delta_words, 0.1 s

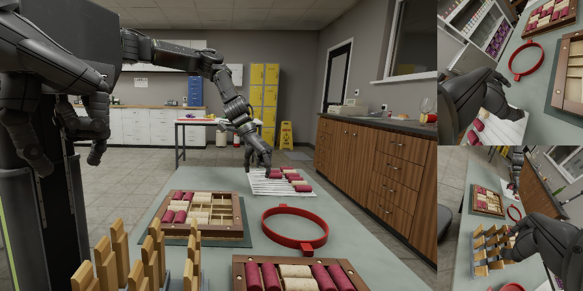R -140 59 202, 0 100 0, 64 0 77, 15, tips 12 20 104, 13 60 105, 5 36 62, -9 34 55, -18 32 50. L 119 214 632, -1 100 0, -75 -1 67, 36, tips 13 -6 105, 13 -73 105, 5 -36 62, -9 -34 56, -18 -33 50. Base. Camera 301, 0 21 98, 100 -2 0

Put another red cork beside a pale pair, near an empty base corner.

R right 0 tipaway 0 close 1t500500500i500500500m500500500r500500500l501500499 L right 70 down 1 away 18 ccw 18 tipright 1t500500500i500501500m500500500r500500500l501500499 B500500500
